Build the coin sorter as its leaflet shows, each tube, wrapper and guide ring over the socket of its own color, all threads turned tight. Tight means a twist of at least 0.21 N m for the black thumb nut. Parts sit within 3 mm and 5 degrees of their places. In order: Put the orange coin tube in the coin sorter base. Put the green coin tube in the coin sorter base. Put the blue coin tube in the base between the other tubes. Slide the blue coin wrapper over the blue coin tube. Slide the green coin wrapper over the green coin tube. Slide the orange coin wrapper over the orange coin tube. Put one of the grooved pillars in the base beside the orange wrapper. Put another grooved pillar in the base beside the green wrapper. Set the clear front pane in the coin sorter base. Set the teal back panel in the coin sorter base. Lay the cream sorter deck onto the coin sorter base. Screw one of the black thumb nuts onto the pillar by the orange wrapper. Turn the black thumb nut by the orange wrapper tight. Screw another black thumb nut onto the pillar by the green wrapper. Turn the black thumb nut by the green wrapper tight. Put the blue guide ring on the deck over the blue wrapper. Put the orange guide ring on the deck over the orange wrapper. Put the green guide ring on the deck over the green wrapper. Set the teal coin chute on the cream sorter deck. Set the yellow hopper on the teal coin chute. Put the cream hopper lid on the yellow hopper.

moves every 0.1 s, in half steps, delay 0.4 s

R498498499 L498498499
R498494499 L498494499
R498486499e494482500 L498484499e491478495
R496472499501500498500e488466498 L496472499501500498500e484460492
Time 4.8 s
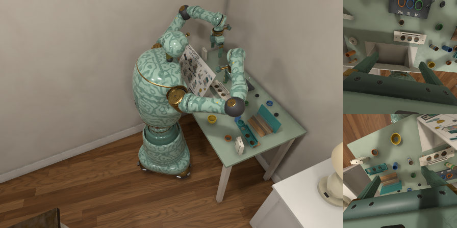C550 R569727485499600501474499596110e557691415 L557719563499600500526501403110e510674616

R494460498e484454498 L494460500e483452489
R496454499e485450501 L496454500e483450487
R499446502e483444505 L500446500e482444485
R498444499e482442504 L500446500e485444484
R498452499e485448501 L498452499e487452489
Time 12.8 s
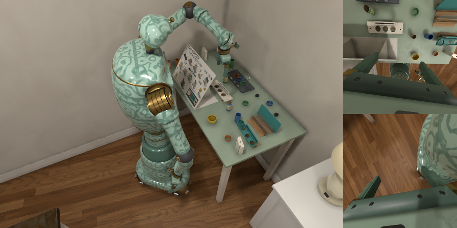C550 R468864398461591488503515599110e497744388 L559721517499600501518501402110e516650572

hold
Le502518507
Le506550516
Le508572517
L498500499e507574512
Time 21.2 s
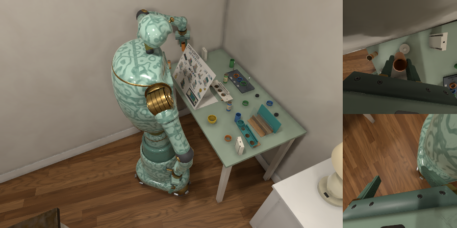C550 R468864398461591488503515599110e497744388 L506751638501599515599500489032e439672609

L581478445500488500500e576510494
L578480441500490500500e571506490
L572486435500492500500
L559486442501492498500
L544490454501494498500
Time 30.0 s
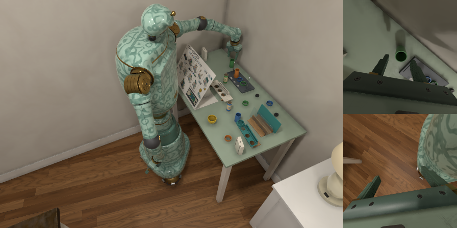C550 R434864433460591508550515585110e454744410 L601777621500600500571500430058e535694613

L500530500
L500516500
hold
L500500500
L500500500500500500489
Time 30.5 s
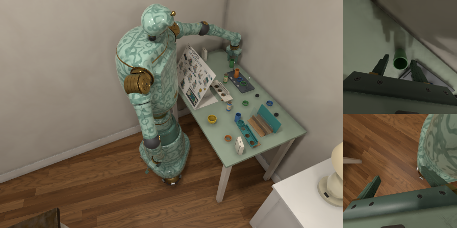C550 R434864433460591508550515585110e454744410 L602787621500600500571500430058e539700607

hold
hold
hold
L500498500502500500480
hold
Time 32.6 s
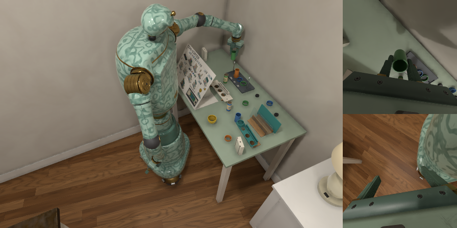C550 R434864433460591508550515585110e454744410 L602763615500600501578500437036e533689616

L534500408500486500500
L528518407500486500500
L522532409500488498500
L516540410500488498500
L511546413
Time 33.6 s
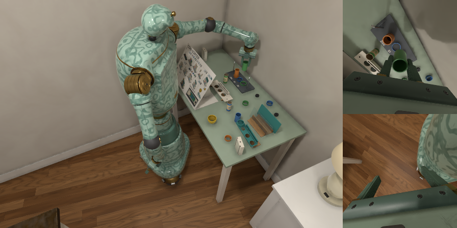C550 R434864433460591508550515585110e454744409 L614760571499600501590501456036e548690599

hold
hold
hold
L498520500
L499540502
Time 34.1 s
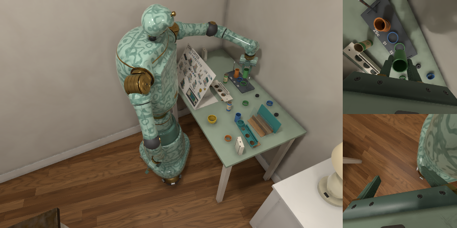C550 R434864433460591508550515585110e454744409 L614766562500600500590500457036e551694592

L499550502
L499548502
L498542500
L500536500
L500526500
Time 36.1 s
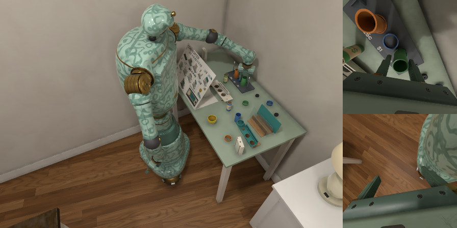C550 R434864433460591508550515585110e454744409 L613785562500600500590500457046e551703585

L500466500
L503432497e504462526
L514414489
L524410478
L533414457
L537426438500502502500
L528440419
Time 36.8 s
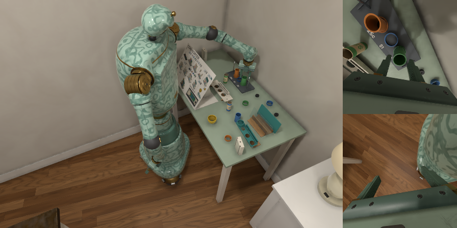C550 R434864433460591508550515585110e454744409 L614776562500600501590500457046e551699589

L513456407500502500510
L495474399500504500500
L480490396
L468504399500502500500
L458514401
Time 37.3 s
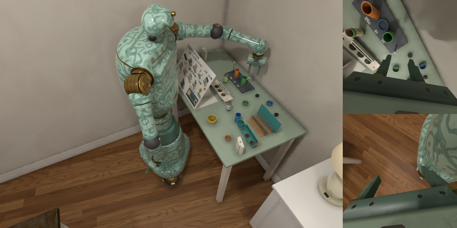C550 R434864433460591508550515585110e454744409 L622756546500600500590501456046e557690578

L450522407500502500500e501506467
L446526410
L445530412498502500500
L443534415498504500500
L442538417
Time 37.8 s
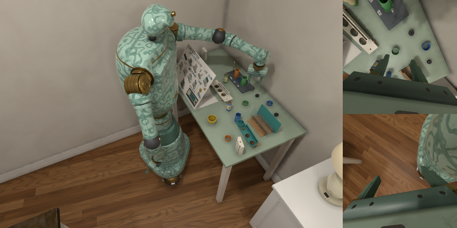C550 R434864433460591508550515585110e454744409 L614756518499600501589501454056e560691564

L441542421500502500500
L441544421
L443546425500504500500
L452542437
L464534451
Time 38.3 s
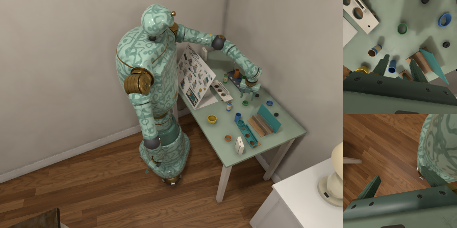C550 R434864433460591508550515585110e454744409 L599766494500600501588501452056e559695553

L481518474
L492506494
hold
hold
hold
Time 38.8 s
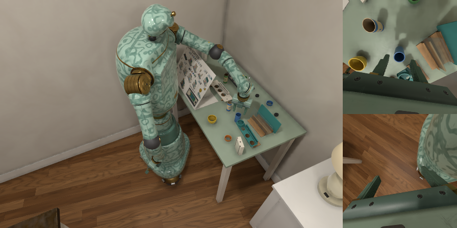C550 R434864433460591508550515585110e454744409 L586777477499600501587501451056e554702538

hold
L500514500
L500530502
L500536502498500500500
L500536502
L500534502
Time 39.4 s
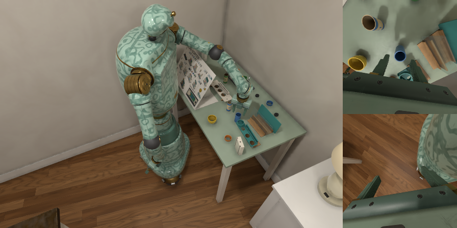C550 R434864433460591508550515585110e454744409 L586777477500600501587501451056e554702538

L500530500
L500516502
hold
hold
L500500500500500498489
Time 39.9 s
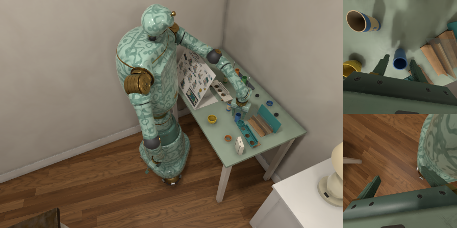C550 R434864433460591508550515585110e454744409 L586787478499600500587501451056e550707535

hold
hold
hold
L500498500500500500480
hold
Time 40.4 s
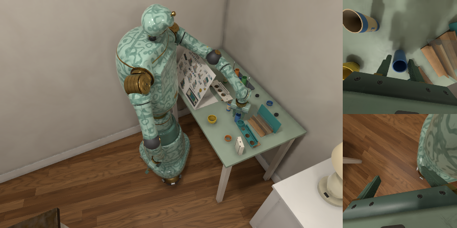C550 R434864433460591508550515585110e454744409 L587789478500600500587500451045e550708534

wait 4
L498494500
L501484504
L509468521
L515454540
L523448562500500502500e531466571
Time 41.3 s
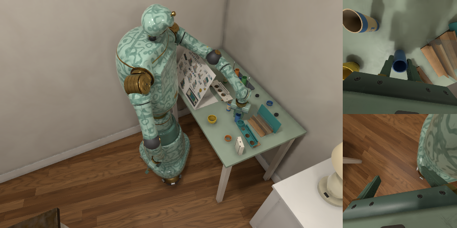C550 R434864433460591508550515585110e454744409 L587789478500600500587500451035e550708534

L527448582
L530448594
L527452598
L525454599
L523456599500498500500
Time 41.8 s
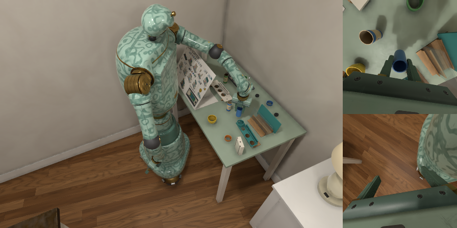C550 R434864433460591508550515585110e454744409 L590779486500600500587500450035e555703545

L521460600500496500500
L520462602500494502500
L518464605500494502500
L516468605
L516474605502496500500
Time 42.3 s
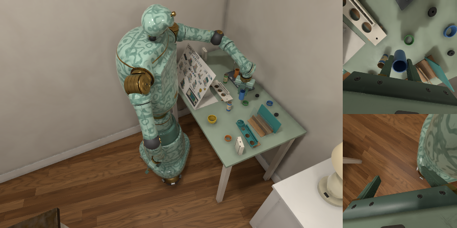C550 R434864433460591508550515585110e454744409 L597766512500600500587500451035e558695570

L518480605502494500500
L519488607500494500500
L519498608500496500500
L522516604
L524532595502498500500
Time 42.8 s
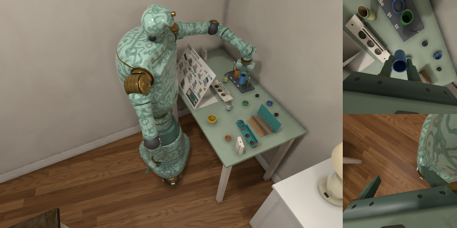C550 R434864433460591508550515585110e454744409 L602757541500600500589500455035e553689591

L518546570
L511552538
L506534515
hold
hold
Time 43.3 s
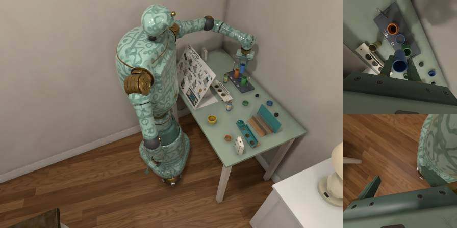C550 R434864433460591508550515585110e454744409 L608759569500600500591500458035e546689602

hold
hold
hold
L500520500
L498540499
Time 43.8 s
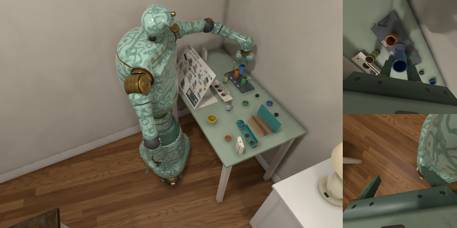C550 R434864433460591508550515585110e454744409 L609767574500600500591500458035e546692602

L498548499
L498546500
L498542500
L500536500
L500526500
L500516498
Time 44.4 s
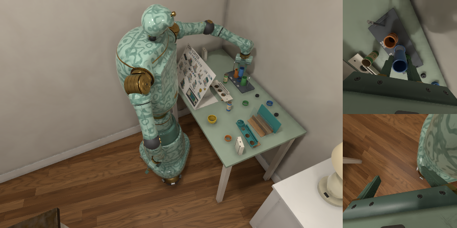C550 R434864433460591508550515585110e454744409 L609774574500600500591500458035e546695599

L498510500
L498510500
L500510500
L500510500
hold
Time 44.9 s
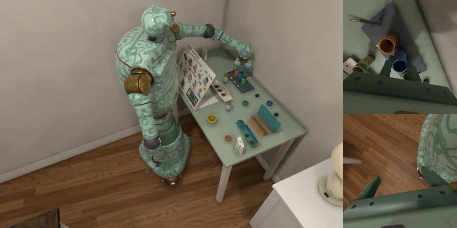C550 R434864433460591508550515585110e454744409 L609783574500600500591500458035e547700596

hold
L500502500500500500510
hold
hold
hold
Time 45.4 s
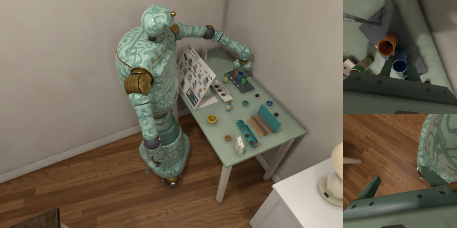C550 R434864433460591508550515585110e454744409 L609785574500600500591500458035e547701595

hold
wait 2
L498466500e499476515
L497436497
L486438477500504500500
L475458453500506500500
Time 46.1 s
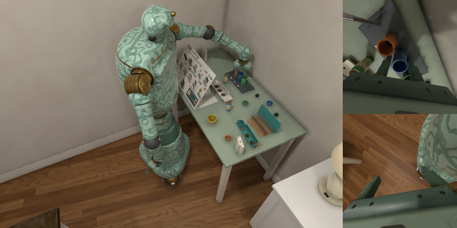C550 R434864433460591508550515585110e454744409 L609785574500600500591500458045e547701595

L464468432500508500500
L454472418499512502500
L453476412499514502500
L452482409500514500503
L452488409500514500500
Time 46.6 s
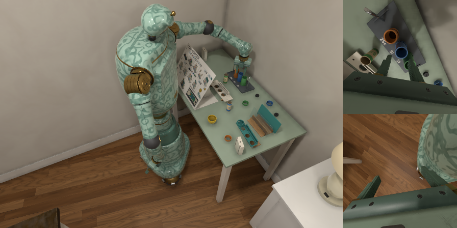C550 R434864433460591508550515585110e454744410 L606774569501600500590500456045e546695600

L454492408499514502500
L456496408499514502500
L457502405500514500500
L457506405500514500500e524506445
L459508405498514500500
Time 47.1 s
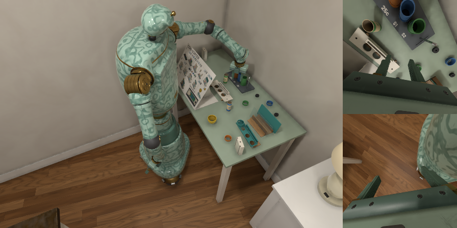C550 R434864433460591508550515585110e454744410 L594768545501600500584500445048e548694597

L464512406500514500500
L465516410500512502500
L473520426498508500500
L482520449
L492512473500502500500
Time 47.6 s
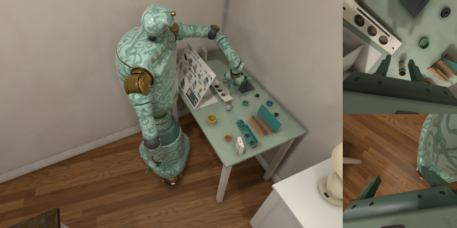C550 R433864433460591508550515585110e454744409 L582769519500600500576500435048e554696583

hold
hold
hold
hold
L500514502
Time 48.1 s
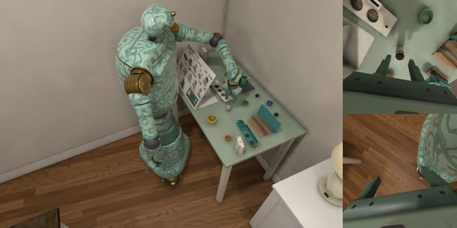C550 R434864433460591508550515585110e454744409 L576774502500600500571501430048e556700568

L499530504
L499534504
L500528502
L500518502
hold
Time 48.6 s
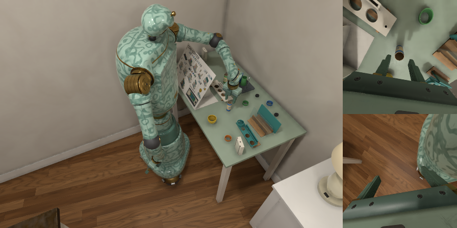C550 R434864433460591508550515585110e454744409 L576775502500600500571500430048e556701568

hold
L498498500500500500497
L498498500500500500496
hold
L500498500500500500497
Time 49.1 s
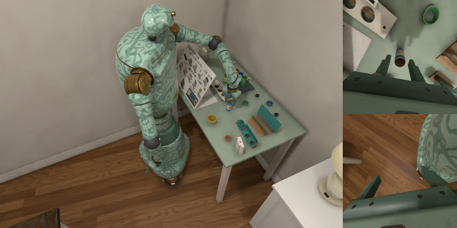C550 R434864433460591508550515585110e454744410 L576781503500600500571501430048e555704567

hold
L500500500500500500497
hold
L500500500500500500497
hold
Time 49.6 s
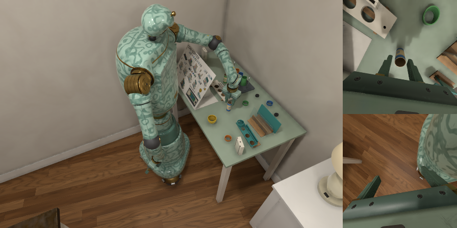C550 R434864433460591508550515585110e454744409 L576781503499600500571501430041e555704567

L498498499500500500497
hold
L500500500500500500497
hold
L500500500500500500497
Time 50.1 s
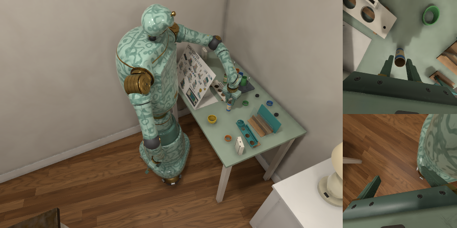C550 R434864433460591508550515585110e454744409 L576781503499600501571501430035e555704567

hold
hold
hold
hold
L500492500
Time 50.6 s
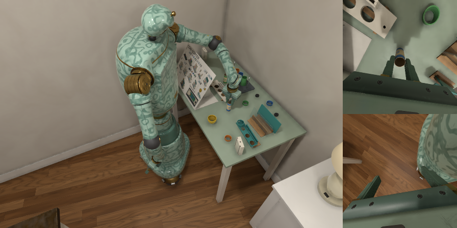C550 R434864433460591508550515585110e454744410 L576781502499600501571501430027e555704567

L501484504
L508468519
L518454535500498500500
L530446557
L538444575500496500500
L542446585
L541450589500496500500
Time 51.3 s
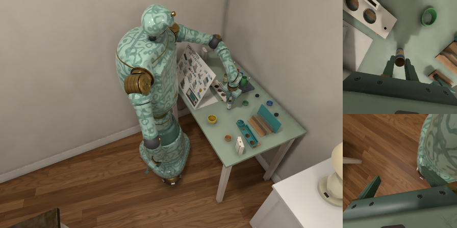C550 R434864433460591508550515585110e454744409 L577778504500600501571501430027e556702569

L541454589
L539458589500498500500
L540460593500496500500
L539466596
L539476598502496501500
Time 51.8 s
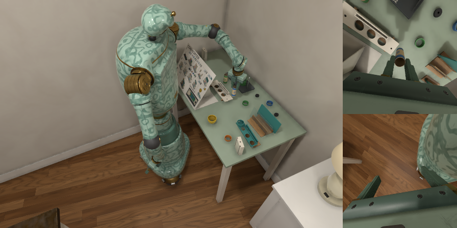C550 R434864433460591508550515585110e454744410 L587763524500600500573500432027e554693586

L540482600502496500500
L542494599
L541506595500496500500
L535516580
L529520561
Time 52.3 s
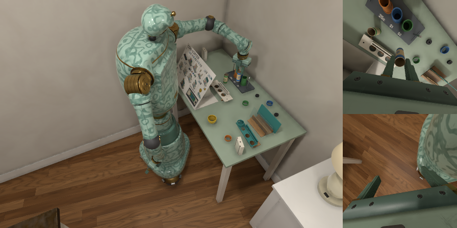C550 R434864433460591508550515585110e454744410 L598753550499600500575500434027e548687600

L516512533
hold
hold
hold
hold
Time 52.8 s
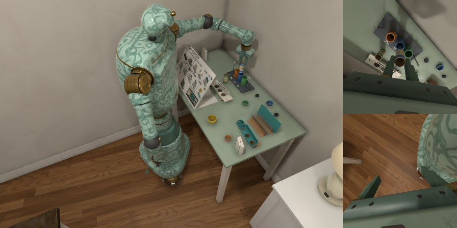C550 R434864433460591508550515585110e454744409 L608755573499600499577500436027e545687604

hold
L500518500
L502534500
L502528500
L500516500
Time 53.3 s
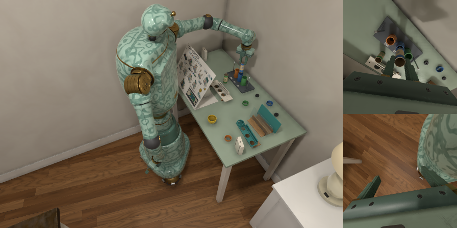C550 R434864433460591508550515585110e454744409 L609756574500600499577500436027e545687604

L498510499
L498508499
L500504500
hold
hold
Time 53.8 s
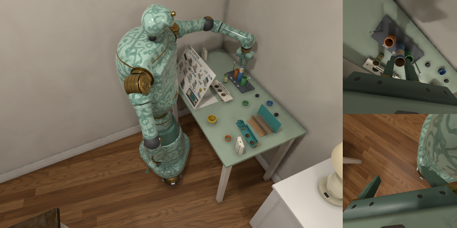C550 R434864433460591508550515585110e454744410 L609762574499600500577500436027e545690603

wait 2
L498526500
L498554500
L500562500502500500500
L500554500
L500536500
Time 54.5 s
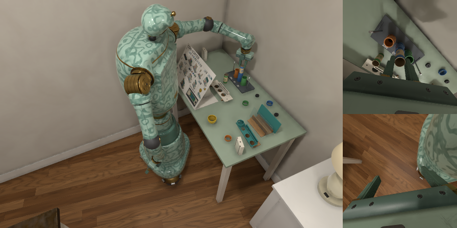C550 R434864433460591508550515585110e454744409 L609763574500600499577500436027e545690603

L498518500
L498506500
hold
hold
L498504500500500500510
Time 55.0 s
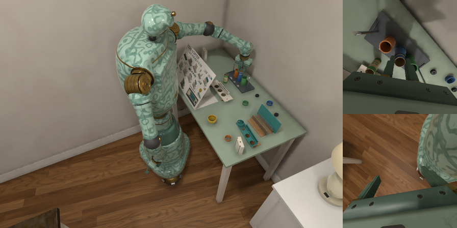C550 R434864433460591508550515585110e454744410 L609777574499600500577501436027e546697598

hold
hold
L500498500
hold
hold
